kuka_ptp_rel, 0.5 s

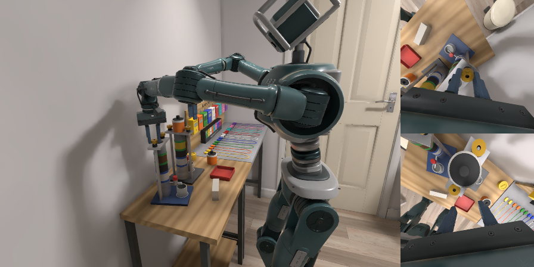R joints 120 47 -116 103 -72 83 17, 455 -229 342, 1 0 -100, 55 -84 1, 50. L joints 102 3 -107 54 109 -83 167, 569 16 301, 0 0 -100, 88 48 0, 27. Torso joints 483. Base. Camera 209 846 608, 18 -93 -31, -98 -18 -5

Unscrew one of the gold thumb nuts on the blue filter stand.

L: PTP_REL {A1 -1.17, A2 0.45, A3 2.59, A4 0.03, A5 -2.34, A6 -1.12, A7 -22.30}
L: GRIP(39.0)
